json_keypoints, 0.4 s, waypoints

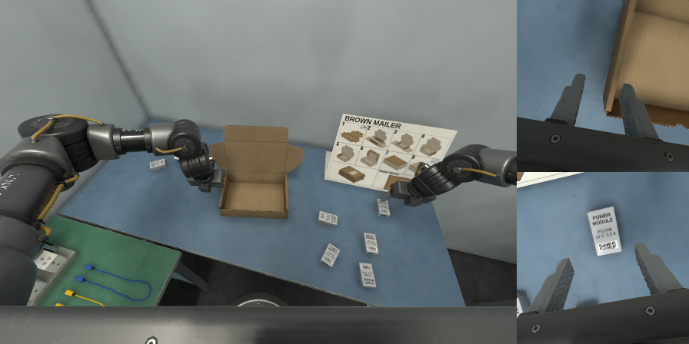R 493 -513 109, 22 -5 -97, -22 -98 0, 70. L 531 169 139, 25 -2 -97, -7 -100 0, 40. Base. Head 0 52. Camera 125 0 752, 62 0 -79, 0 -100 0
{"right": {"points": [466.7, -506.7, 225.9, 502.6, -468.6, 108.9, 483.0, -556.6, 109.0]}, "left": {"points": [501.3, 171.1, 255.0, 529.3, 139.1, 138.9, 533.5, 199.2, 138.9]}, "base": [0.0, 0.0, 0.000], "head": [0.001, 0.907]}

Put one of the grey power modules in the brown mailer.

{"right": {"points": [472.9, -511.2, 134.3, 508.6, -473.2, 17.2, 489.0, -561.2, 17.3]}, "left": {"points": [501.3, 171.0, 254.9, 529.4, 139.0, 138.8, 533.5, 199.1, 138.8]}}
